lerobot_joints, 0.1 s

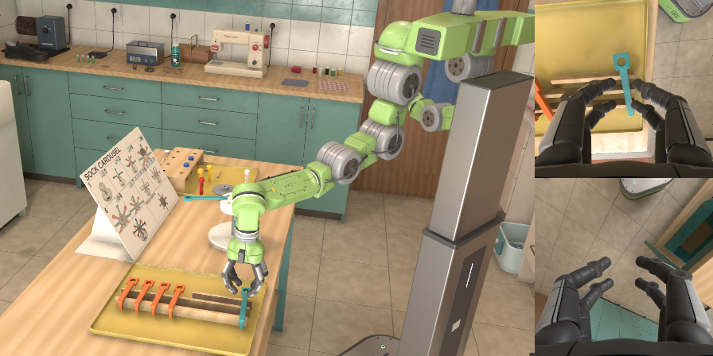R joints 16 -28 86 54 59 -147 -32, 448 -299 1053, 0 0 -100, 26 97 0, 34, tips 18 -25 146, 18 25 146, -18 25 146, -18 -24 147. L joints 88 6 59 26 36 -111 -18, 98 690 943, 0 0 -100, -83 -56 0, 22, tips 18 19 147, 18 -19 147, -18 -19 146, -18 20 147. Torso joints 843. Base. Camera -779 1463 1809, 66 -62 -43, -66 -75 7
{"right_j1.pos": 15.7, "right_j2.pos": -27.5, "right_j3.pos": 85.9, "right_j4.pos": 54.0, "right_j5.pos": 59.3, "right_j6.pos": -146.8, "right_j7.pos": -31.6, "right_grip.pos": 27, "right_thumb_x.pos": 18.3, "right_thumb_y.pos": -25.1, "right_thumb_z.pos": 146.4, "right_index_x.pos": 18.4, "right_index_y.pos": 24.5, "right_index_z.pos": 146.2, "right_middle_x.pos": -18.4, "right_middle_y.pos": 24.6, "right_middle_z.pos": 146.2, "right_ring_x.pos": -18.4, "right_ring_y.pos": -24.4, "right_ring_z.pos": 146.7, "left_j1.pos": 88.1, "left_j2.pos": 6.4, "left_j3.pos": 59.1, "left_j4.pos": 25.7, "left_j5.pos": 36.3, "left_j6.pos": -111.5, "left_j7.pos": -18.0, "left_grip.pos": 18, "left_thumb_x.pos": 18.3, "left_thumb_y.pos": 19.3, "left_thumb_z.pos": 146.9, "left_index_x.pos": 18.4, "left_index_y.pos": -19.0, "left_index_z.pos": 146.6, "left_middle_x.pos": -18.4, "left_middle_y.pos": -19.1, "left_middle_z.pos": 146.4, "left_ring_x.pos": -18.4, "left_ring_y.pos": 19.5, "left_ring_z.pos": 146.8, "t1.pos": 843.1, "forward.pos": 0.0, "left.pos": 0.0, "turn_left.pos": 0.0}

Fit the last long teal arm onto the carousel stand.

{"right_j1.pos": 15.7, "right_j2.pos": -27.4, "right_j3.pos": 85.6, "right_j4.pos": 53.9, "right_j5.pos": 59.2, "right_j6.pos": -146.7, "right_j7.pos": -31.7, "right_grip.pos": 27, "right_thumb_x.pos": 18.3, "right_thumb_y.pos": -25.1, "right_thumb_z.pos": 146.5, "right_index_x.pos": 18.4, "right_index_y.pos": 24.7, "right_index_z.pos": 146.2, "right_middle_x.pos": -18.4, "right_middle_y.pos": 24.8, "right_middle_z.pos": 146.3, "right_ring_x.pos": -18.4, "right_ring_y.pos": -24.7, "right_ring_z.pos": 146.8, "left_j1.pos": 89.7, "left_j2.pos": 10.3, "left_j3.pos": 55.6, "left_j4.pos": 23.1, "left_j5.pos": 34.7, "left_j6.pos": -108.4, "left_j7.pos": -11.6, "left_grip.pos": 18, "left_thumb_x.pos": 18.3, "left_thumb_y.pos": 19.3, "left_thumb_z.pos": 147.3, "left_index_x.pos": 18.4, "left_index_y.pos": -19.2, "left_index_z.pos": 147.2, "left_middle_x.pos": -18.4, "left_middle_y.pos": -19.5, "left_middle_z.pos": 147.0, "left_ring_x.pos": -18.4, "left_ring_y.pos": 19.8, "left_ring_z.pos": 146.9, "t1.pos": 843.3, "forward.pos": 0.1, "left.pos": 0.0, "turn_left.pos": 0.0}
